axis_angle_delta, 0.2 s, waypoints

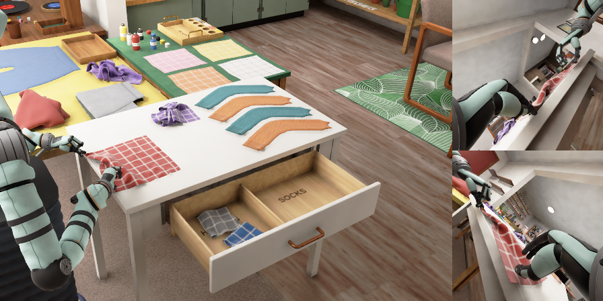R 374 -43 872, 45 46 -76, 54 54 64, 21, tips 13 23 104, 17 56 105, 3 57 105. L 341 190 861, 62 -45 -64, -52 38 -76, 0, tips 7 -43 103, 16 -32 101, 5 -38 57. Base. Camera -34 -1321 1853, 46 70 -55, 84 -54 2

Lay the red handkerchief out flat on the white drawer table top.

right position: -0.6 -0.3 -0.1; gripper: 2.9; thumb: 0.0 -0.8 0.1; index: 0.0 0.0 0.0; middle: 0.0 0.0 0.0
left position: 0.0 0.0 0.0; thumb: 0.8 -1.6 -0.6; index: 0.2 0.8 -0.4; middle: 0.0 0.0 -0.2
base: 0.0 0.0 0.0
